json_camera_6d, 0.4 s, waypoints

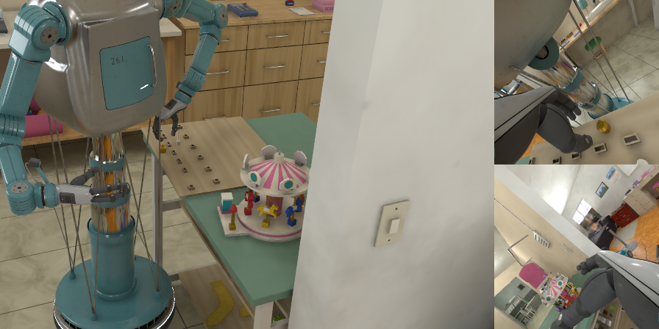R -366 38 1576, 66 -39 65, 75 39 -53, 96, tips 15 -12 123, 21 106 124, 4 106 125. L -292 -108 2150, -6 87 50, 76 -28 59, 43, tips 15 -18 125, 21 -75 125, 4 -76 125. Base. Camera 1084, 7 -87 -50
{"right": {"position": [-0.366, 0.038, 1.576], "rotation": [0.046, -0.837, -0.546, 0.752, 0.389, -0.532], "gripper": 0.096, "thumb": [0.015, -0.012, 0.123], "index": [0.021, 0.106, 0.124], "middle": [0.004, 0.106, 0.125]}, "left": {"position": [-0.292, -0.108, 2.150], "rotation": [-0.649, -0.415, 0.638, 0.758, -0.281, 0.588], "gripper": 0.043, "thumb": [0.015, -0.018, 0.125], "index": [0.021, -0.075, 0.125], "middle": [0.004, -0.076, 0.125]}, "base": [0.000, 0.000, 0.000]}

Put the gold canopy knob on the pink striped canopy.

{"right": {"position": [-0.366, 0.038, 1.576], "rotation": [0.046, -0.837, -0.546, 0.752, 0.389, -0.532], "gripper": 0.096, "thumb": [0.015, -0.012, 0.123], "index": [0.022, 0.106, 0.124], "middle": [0.004, 0.106, 0.125]}, "left": {"position": [-0.311, -0.095, 2.176], "rotation": [-0.601, -0.435, 0.670, 0.796, -0.255, 0.549], "gripper": 0.043, "thumb": [0.015, -0.018, 0.124], "index": [0.021, -0.075, 0.125], "middle": [0.004, -0.076, 0.125]}, "base": [0.000, 0.000, 0.000]}
